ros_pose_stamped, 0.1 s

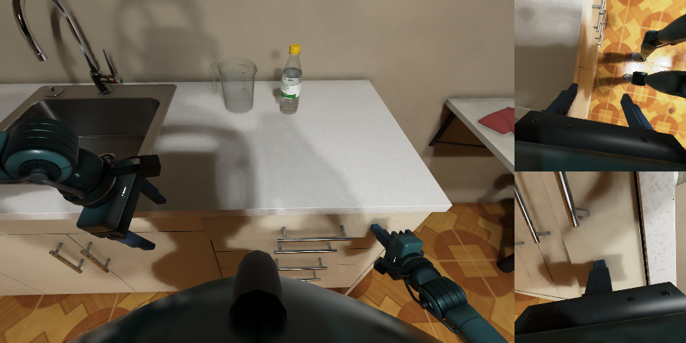R 433 -321 811, 91 18 -38, 38 0 92, 0. L 340 192 1012, 13 -26 -96, -99 1 -14, 79. Base. Head 0 48. Camera 107 0 1405, 67 0 -74, 0 -100 0
right_pose: {position: {x: 0.4335, y: -0.3206, z: 0.8110}, orientation: {x: 0.550, y: 0.622, z: 0.444, w: 0.337}}
right_gripper: {position: 0.0000}
left_pose: {position: {x: 0.3398, y: 0.1924, z: 1.0116}, orientation: {x: 0.689, y: -0.710, z: 0.139, w: 0.043}}
left_gripper: {position: 0.0786}
base: {forward: 0.0000, left: 0.0000, turn_left: 0.000}
head: {pan: 0.002, tilt: 0.838}

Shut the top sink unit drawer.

right_pose: {position: {x: 0.4375, y: -0.3187, z: 0.8110}, orientation: {x: 0.547, y: 0.623, z: 0.447, w: 0.337}}
right_gripper: {position: 0.0018}
left_pose: {position: {x: 0.3402, y: 0.1924, z: 1.0114}, orientation: {x: 0.689, y: -0.710, z: 0.139, w: 0.043}}
base: {forward: -0.0001, left: 0.0000, turn_left: 0.000}
head: {pan: 0.002, tilt: 0.836}
